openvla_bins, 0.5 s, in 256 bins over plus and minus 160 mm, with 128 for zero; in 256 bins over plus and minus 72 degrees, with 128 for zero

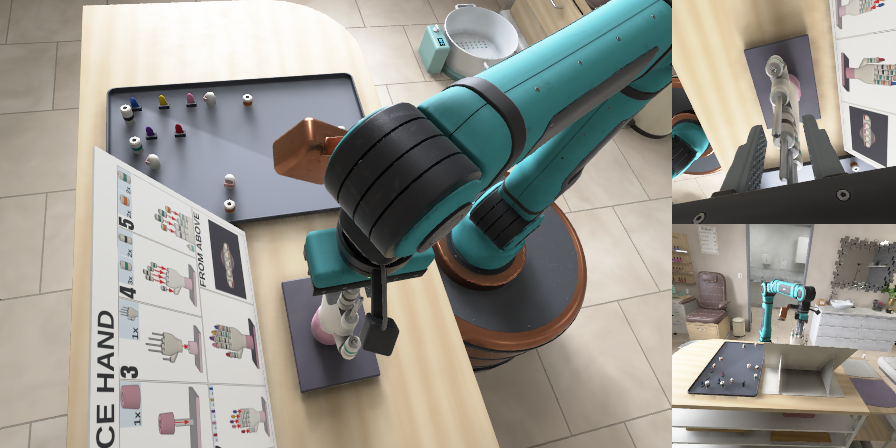R 17 74 507, -12 46 88, -97 14 -21, 35. Camera 692, 12 -46 -88

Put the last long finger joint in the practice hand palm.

130 103 97 128 128 128 81
